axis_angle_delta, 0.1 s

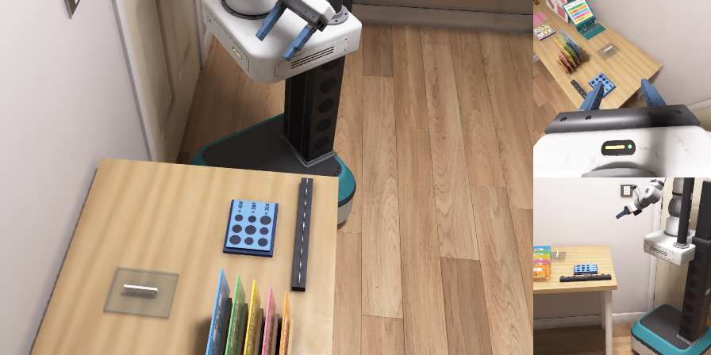R 198 337 350, 79 15 -59, 22 -97 5, 68. Base. Camera 699 1153 1123, -32 -54 -78, -86 51 0

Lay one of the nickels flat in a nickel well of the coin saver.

position: -0.8 2.8 -4.8; rotation: -0.19 0.29 0.94 6.4; gripper: 2.8
